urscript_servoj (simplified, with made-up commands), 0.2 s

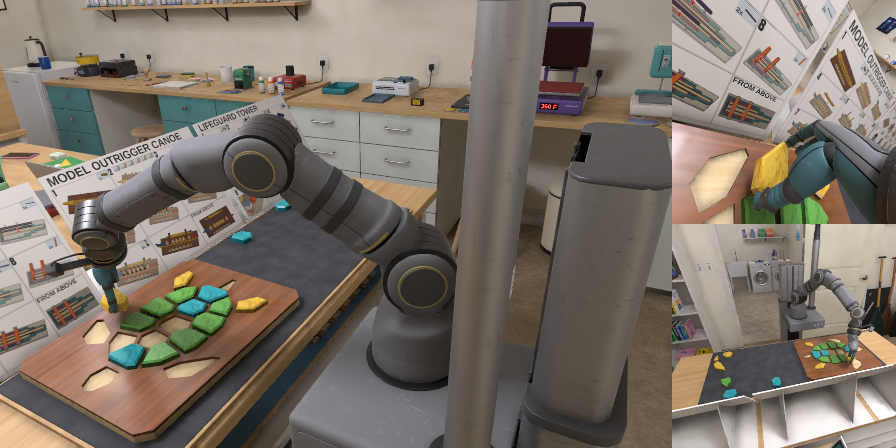R joints -27 43 -12 77 -32 43 76, 615 103 83, -1 1 -100, 80 -60 -1, 46, tips 13 0 105, 13 80 106, 5 38 52. Torso joints 504. Base. Camera -136 579 589, 44 -79 -44, -88 -47 -4
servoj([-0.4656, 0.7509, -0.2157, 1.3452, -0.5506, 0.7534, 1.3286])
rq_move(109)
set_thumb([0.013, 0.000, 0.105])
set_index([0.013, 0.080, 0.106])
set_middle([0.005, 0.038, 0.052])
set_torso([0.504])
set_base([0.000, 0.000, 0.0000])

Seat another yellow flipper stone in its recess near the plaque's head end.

servoj([-0.5576, 0.9473, -0.2438, 1.0582, -0.5028, 1.0104, 1.5269])
rq_move(157)
set_thumb([0.014, 0.015, 0.106])
set_index([0.013, 0.067, 0.107])
set_base([0.000, 0.000, 0.0002])
